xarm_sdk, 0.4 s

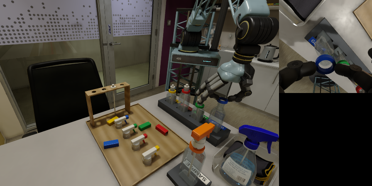R 706 186 205, -13 -6 -99, 15 -99 4, 33, tips 0 -29 158, 30 95 176, 0 27 160, -30 97 176. Base. Camera 1329 19 508, -84 -29 -47, -33 94 2
arm.set_servo_cartesian([706.4, 186.3, 204.6, 177.8, 7.8, 8.3])
arm.set_gripper_position(185)
arm.move_thumb(0.0, -29.3, 158.1)
arm.move_index(30.3, 94.7, 176.0)
arm.move_middle(0.0, 27.1, 160.3)
arm.move_ring(-30.3, 97.4, 175.8)
base.move(0.0, 0.0, 0.0)

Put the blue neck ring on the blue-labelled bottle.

arm.set_servo_cartesian([706.7, 186.5, 188.2, 177.8, 8.0, 8.3])
arm.set_gripper_position(103)
arm.move_thumb(0.0, -24.1, 155.8)
arm.move_index(30.3, 94.4, 176.1)
arm.move_middle(0.0, 18.5, 156.8)
arm.move_ring(-30.3, 97.1, 176.0)
